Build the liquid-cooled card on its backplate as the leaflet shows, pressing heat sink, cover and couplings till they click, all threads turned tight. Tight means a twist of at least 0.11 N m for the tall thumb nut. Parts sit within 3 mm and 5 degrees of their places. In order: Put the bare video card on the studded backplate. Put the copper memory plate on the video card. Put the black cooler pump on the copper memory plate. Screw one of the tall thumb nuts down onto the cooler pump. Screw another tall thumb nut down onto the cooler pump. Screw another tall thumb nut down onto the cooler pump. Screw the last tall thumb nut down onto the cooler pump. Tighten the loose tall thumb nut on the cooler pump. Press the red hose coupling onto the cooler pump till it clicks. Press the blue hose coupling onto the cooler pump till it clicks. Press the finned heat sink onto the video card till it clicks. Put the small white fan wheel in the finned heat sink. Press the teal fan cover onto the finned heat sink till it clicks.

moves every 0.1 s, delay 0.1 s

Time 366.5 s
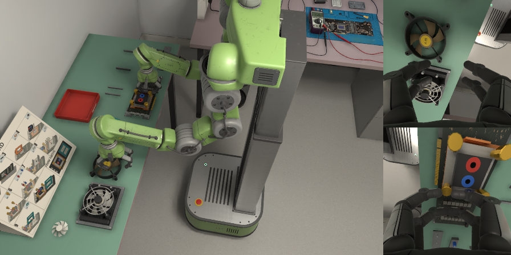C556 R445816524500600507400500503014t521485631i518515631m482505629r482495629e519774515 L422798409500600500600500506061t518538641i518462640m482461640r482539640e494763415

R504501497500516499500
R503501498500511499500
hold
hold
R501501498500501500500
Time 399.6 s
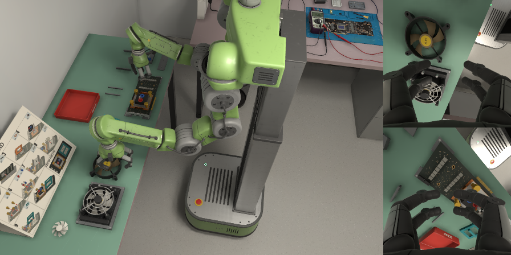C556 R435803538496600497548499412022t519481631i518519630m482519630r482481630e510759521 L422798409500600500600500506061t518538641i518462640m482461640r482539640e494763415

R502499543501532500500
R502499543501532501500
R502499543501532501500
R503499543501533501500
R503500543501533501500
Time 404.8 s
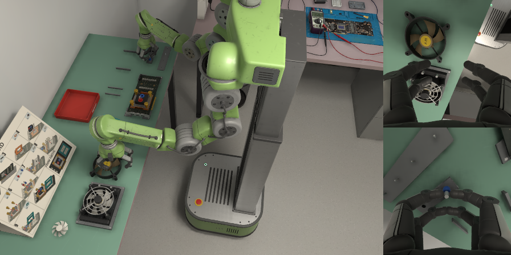C556 R436821589495600505425499433009t519488631i518512631m482505631r482493630e502762540 L422798409500600500600500506061t518538641i518462640m482461640r482539640e494763415

hold
hold
R501486500
R501472499
R500462495501502500500
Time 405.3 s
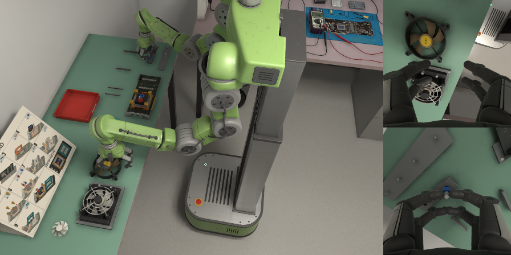C556 R436817589495600505425499433009t518488631i518512631m482505631r482494630e502762540 L422798409500600500600500506061t518538641i518462640m482461640r482539640e494763415

R501460487500504500500
R501469471500510500500
R500484455500516499500
R500494447500520499500
R500498445499521500500
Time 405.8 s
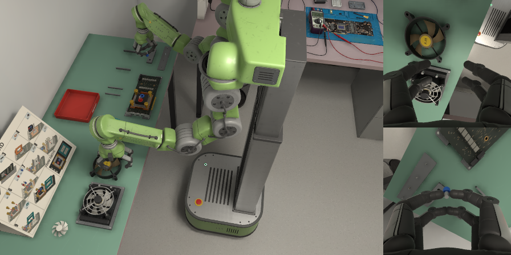C556 R436802575496600507414500448009t518488631i518512631m482505631r482494630e503761535 L422798409500600500600500506061t518538641i518462640m482461640r482539640e494763415

R501500444499521500500
R501501444499521500500
R501501444499521500500
R501501445500521499500
R501500446500521499500
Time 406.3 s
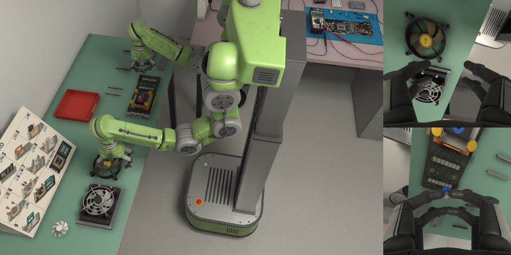C556 R436802544498600508401500486009t518488631i518512631m482505631r482494630e508765522 L422798409500600500600500506061t518538641i518462640m482461640r482539640e494763415

R500501447499520500500
R500506454499517501500
R501512464499513500500
R501516480499507500500t501508495i499488493
R501516494i499488493
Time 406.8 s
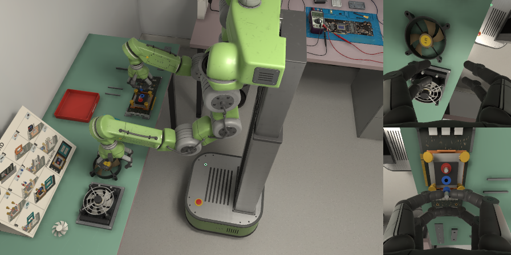C556 R436807520502600509402500517009t518488631i518512631m482505631r482494630e508768515 L422798409500600500600500506061t518538641i518462640m482461640r482539640e494763415

R501511500499501500500i499488493
R501504501i499488493
R501501501i499488493
R502501500i499488493
R501500500i499488493
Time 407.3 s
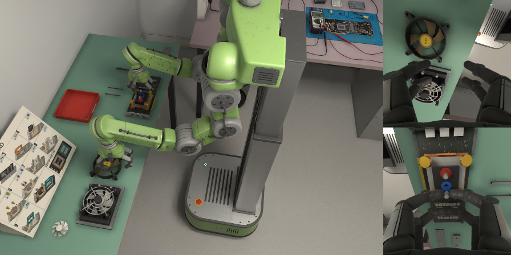C556 R436811520502600508402500519009t519488631i518512631m482505631r482494630e509770514 L422798409500600500600500506061t518538641i518462640m482461640r482539640e494763415

Ri499488493e503492500
Ri499488493e503491500
Ri499488493
Ri499488493e502496500
Ri499488493
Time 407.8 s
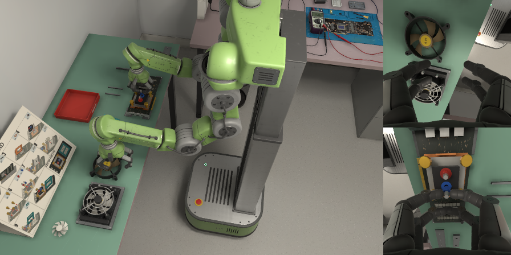C556 R436811520502600508402500519009t519488631i518512631m482505631r482494630e509769514 L422798409500600500600500506061t518538641i518462640m482461640r482539640e494763415

Ri499488493
Ri499488494
Ri499488494
Ri499488493
Ri499488493
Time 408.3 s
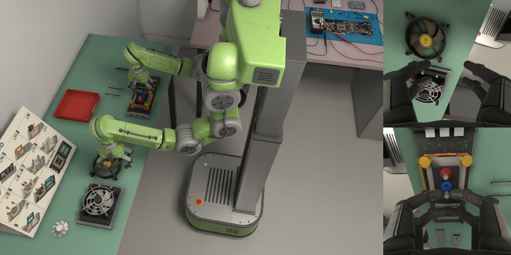C556 R436811520502600508402500519009t519488631i518512631m482505631r482494630e510769514 L422798409500600500600500506061t518538641i518462640m482461640r482539640e494763415

Ri499488493
Ri499488493
Ri499488493
Ri499488493
R501500500i499488493
R502500500499499500500i499488493
R502502500i499488493
R501503501i499488493
R501504501i499488493
R501503500i499488493
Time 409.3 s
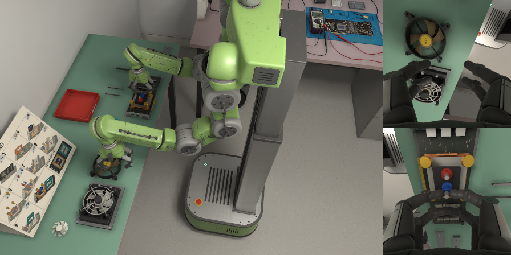C556 R436812520502600507402500518009t519488631i518512631m482505631r482494630e510769514 L422798409500600500600500506061t518538641i518462640m482461640r482539640e494763415

Ri499488493
R501501500i499488493
Ri499488493
Ri499488493
Ri499488493
R501503500i499488493
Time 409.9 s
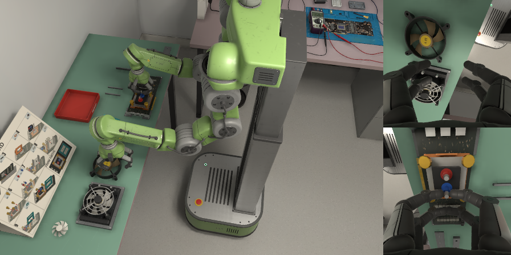C556 R436813520501600507402500518009t519488631i518512631m482505631r482494630e510769514 L422798409500600500600500506061t518538641i518462640m482461640r482539640e494763415

R502504501i499488493
R502505501i499488493
R503506501i499488493
Ri499488494
Ri499488494
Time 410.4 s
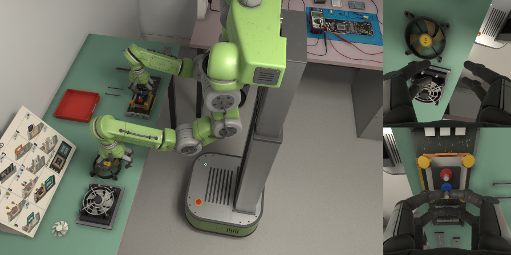C556 R436813520501600507402500518009t519487631i518512630m482505631r482494630e510769515 L422798409500600500600500506061t518538641i518462640m482461640r482539640e494763415

Ri499488495
Ri499488495
Ri499488495
Ri499488495
Rt500509495i499486493m500487492r500513492
R502506500502500499500t500510495i499485493m500486491r500514492
R502507500i499485493r500515491
R502507500502500498500i499485493
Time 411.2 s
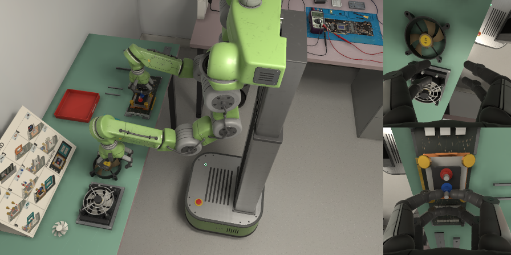C556 R436813520501600507402500518009t519487630i518512630m482505631r482494630e510770514 L422798409500600500600500506061t518538641i518462640m482461640r482539640e494763415

R502507501i499485492m500485490
Ri499485492
Ri499484492
Ri499484492
Ri499484492
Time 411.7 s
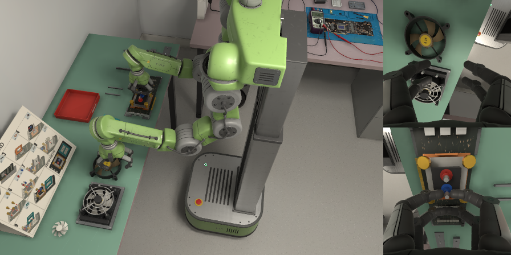C556 R436814520502600508402500518009t519488630i518513630m482505631r482494631e510769514 L422798409500600500600500506061t518538641i518462640m482461640r482539640e493763415

Ri499484492
Ri499484492
R503507501i499483491r500515490
R503508501t500510495i499483490m500484489
R503509502i499483490r500516489
R504510502500500500500i499483490
R504510502
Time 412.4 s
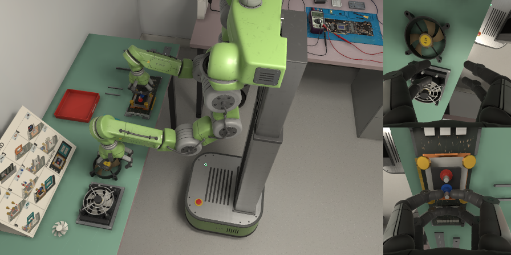C556 R436814520502600508402500518009t519488629i518513630m482505631r482494631e510769514 L422798409500600500600500506061t518538641i518462640m482461640r482539640e493763415

hold
hold
hold
R504511502501501499500t499513494i500481490m500482487r500518487
R504512502501501500500i500480489m500481486
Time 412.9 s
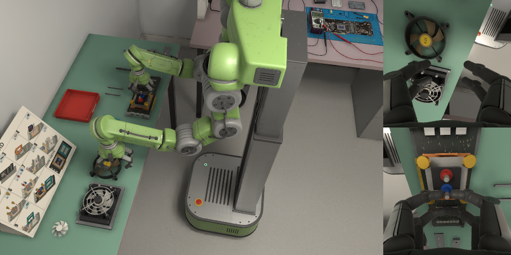C556 R436814520500600507402499518009t519488629i518513629m482505631r482494631e510770514 L422798409500600500600500506061t518538641i518462640m482461640r482539640e493763415

R504512502501500500500r500519487
R504513502
hold
R504509502501500499500
hold
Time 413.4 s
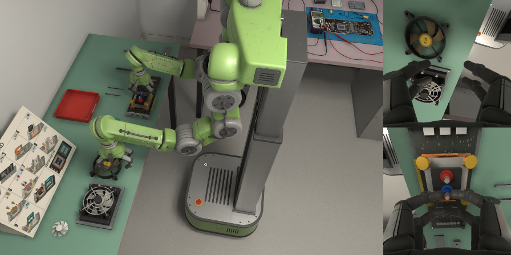C556 R436815520499600506402498518010t518488629i518513629m482504630r482494630e512771515 L422798409500600500600500506061t518538641i518462640m482461640r482539640e493763415

hold
R503507502
R502504502
R501502501
R501500501
R501500501
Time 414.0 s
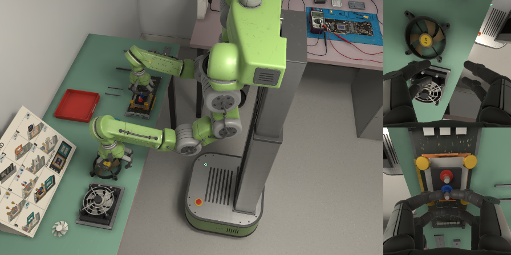C556 R436815520500600507402498518009t518488630i518513630m482504630r482494630e511770514 L422798409500600500600500506061t518538641i518462640m482461640r482539640e493763415

hold
hold
R501499500500500500500
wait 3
R501500501t500508495i500487493m500488493r500512493
R501501501t500501499i500497499m500498499r500502499
Rt500499500i500501500m500501500r500499500
Rt500498500i500502500m500502500r500498500
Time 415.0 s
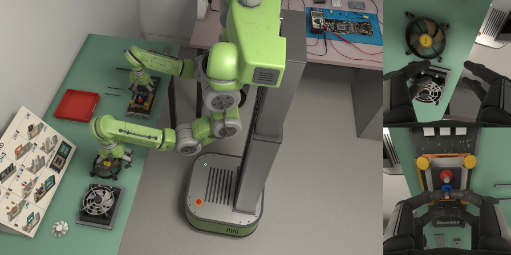C556 R436815520500600507402499518009t518488631i518513631m482505631r482494630e511770514 L422798409500600500600500506061t518538641i518462640m482461640r482539640e494763415

Rt500497500i500503500m500502499r500498499
Rt500497500i500504500m500503499r500497499
Rt500494500i500506500m500509500r500491500
Rt500497500i500504500m500510500
Rt501499500i500501500
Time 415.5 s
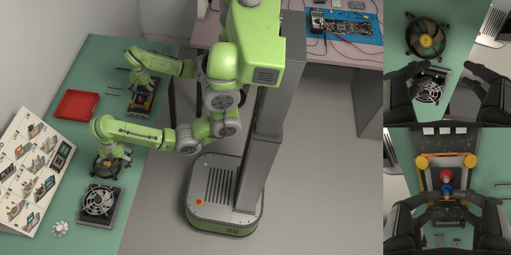C556 R436815520500600507402499518019t518482631i518518631m482511631r482487630e511770514 L422798409500600500600500506061t518538641i518462640m482461640r482539640e494763415

Rm500504500
Rm500501500
hold
Ri500499500
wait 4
R501500501
hold
hold
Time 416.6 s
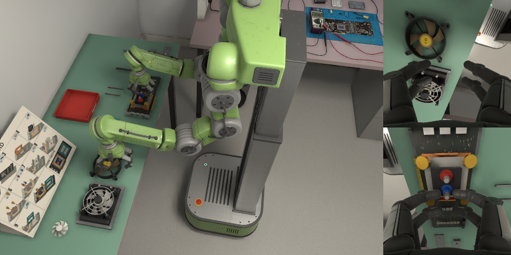C556 R436815520500600507402499518019t519483631i518517631m482517631r482483631e511770514 L422798409500600500600500506061t518538641i518462640m482461640r482539640e494763415

R501487500t500499500i500502500m500502500r500498500 L503499488500501500500
R501476499500499500500t500493500i500507500m500507500r500493500 L505500474500502500500
R500473492500493500500t500488500i500513500m500513500r500487500 L509500459500503500500
R499476484499488500500t500485504i500517505m500517505r500483505 L511499451500503500500
R497484478499483500500t500485509i500518512m500518512r500482512 L510498456500503500500
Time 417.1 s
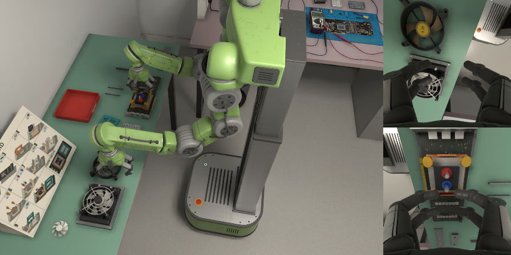C556 R436807519499600507401499514031t519476631i518523631m482523631r482477631e510768514 L424798399500600500600500503061t518538641i518462640m482461640r482539640e495763412

R496494475499480499500t500484515i500518515m500517515r500482515 L507499468
R496499473499479499500t500481511i500518510m500518510r500482510 L503499484499501500500
R496499473499479500500t500481507i500517505m500518505r500483505 Le506482502
R496500474499479500500t500485501i500515501m500515501r500485501 Le507482503
R496499474499479500500t500490500
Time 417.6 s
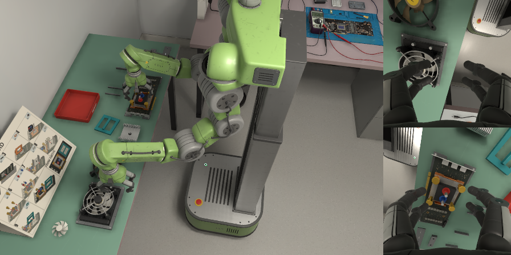C556 R434803504498600505403499477086t519449647i518551647m482551646r482449646e508765510 L426798384500600501600500500061t518538641i518462640m482461640r482539640e495762408

R497499473499479500500m500505500 Le507482503
R497499473499479500500 Le507482502
R496499473498479499500
R496500474499479499500
R496499474499479500500
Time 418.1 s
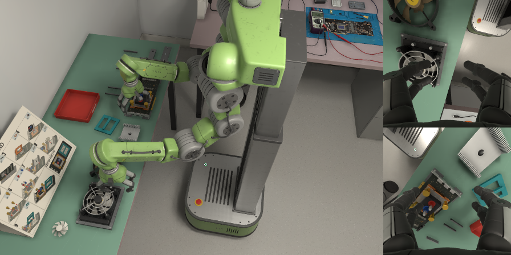C556 R431803489498600503420500441106t519439647i518561647m482561647r482439646e504763506 L427798384500600500600500500061t518538641i518462640m482461640r482539640e495762408

R496499474499479500500
R496499473499479499500 Le507482502
R496499473499479499500 Le507482502
R497499474499479500500
R497500474499479500500
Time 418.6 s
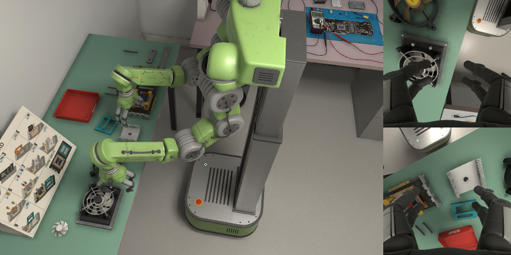C556 R428803474499600501450500414106t519439647i518561647m482561647r482439646e499760500 L426798384500600500600500500061t518538641i518462640m482461640r482539640e495762408

R496504474499479499500
R496508477499481499500
R498513486499489500500
R500516496500496501500
R502511500
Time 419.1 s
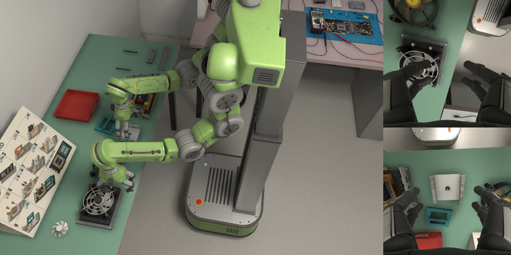C556 R426807461500600500482500402106t519439647i518561647m482561647r482439646e494758494 L426798384500600500600500500061t518538641i518462640m482461640r482539640e495762408

R502504501
R501501501
R501501501
hold
hold
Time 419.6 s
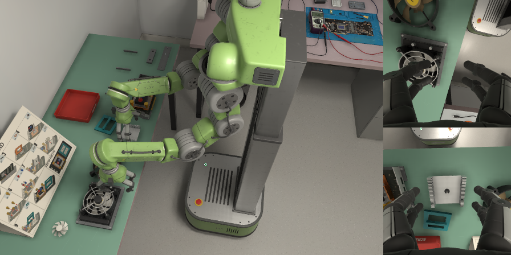C556 R426811461500600500483500402106t519439647i518561647m482561647r482439646e495759494 L427798384500600500600500500061t518538641i518462640m482461640r482539640e495762408

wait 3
L502498502
R501499501
hold
hold
R501506501e499507500
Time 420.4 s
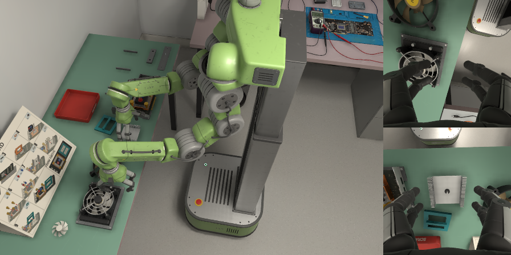C556 R426811461500600500483500402106t519439647i518561647m482561647r482439646e495759494 L427797384500600500600500500061t518538641i518462640m482461640r482539640e495761408

R501513501
R501516501
R500514500499500500500
R501510501
hold
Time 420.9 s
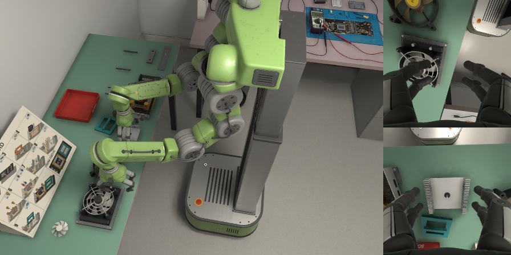C556 R426817461500600500482500402106t519439647i518561647m482561647r482439646e495762494 L427797384500600500600500500061t518538641i518462640m482461640r482539640e495762408

hold
L501499501
Rt500504500i500497500m500497500r500503500
Rt500510500i500492500m500491500r500509500
Rt500513500i500488500m500488500r500513500
Ri500488500m500488500r500513500
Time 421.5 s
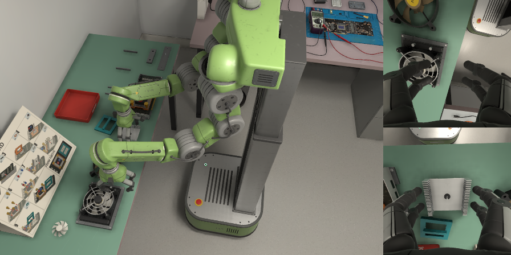C556 R426818461500600500483500402095t519445647i518556647m482556647r482444646e495762494 L427797385500600500600500500061t518538641i518462640m482461640r482539640e495762408

Ri500489499m500489499r500507500
Rt500493500i500499500m500499500r500501500
Rt500503501i500485500m500485500r500517500
Rt500517500i500470497m500470497r500534496
Rt500528497i500457491m500457491r500546490
